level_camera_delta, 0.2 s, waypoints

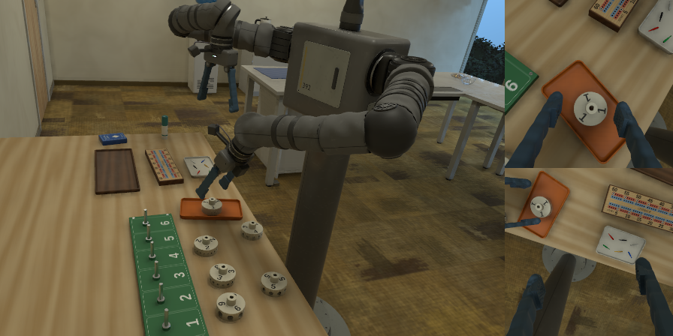R -68 358 1165, 0 100 0, -75 0 66, 124. L -52 550 980, -37 86 34, 68 0 74, 72. Camera 637, 5 44 90, 99 -11 0

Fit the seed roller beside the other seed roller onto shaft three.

R500500500 L510482442500468500468
